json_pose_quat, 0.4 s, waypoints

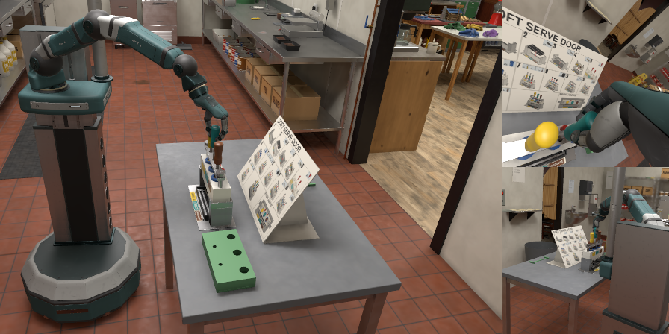R 486 618 1125, -3 -1 -100, 61 79 -3, 16, tips 15 29 124, 21 59 126, 5 60 125. Base. Camera 1741 518 1714, -86 15 -49, 14 99 7
{"arm": {"position": [0.486, 0.618, 1.125], "rotation": [0.015, -0.323, -0.946, 0.008], "gripper": 0.016, "thumb": [0.015, 0.029, 0.124], "index": [0.021, 0.059, 0.126], "middle": [0.005, 0.060, 0.125]}, "base": [0.000, 0.000, 0.000]}

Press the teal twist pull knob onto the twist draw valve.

{"arm": {"position": [0.488, 0.619, 1.116], "rotation": [0.019, -0.331, -0.943, 0.003], "gripper": 0.001, "thumb": [0.017, 0.043, 0.121], "index": [0.021, 0.050, 0.123], "middle": [0.004, 0.055, 0.123]}}
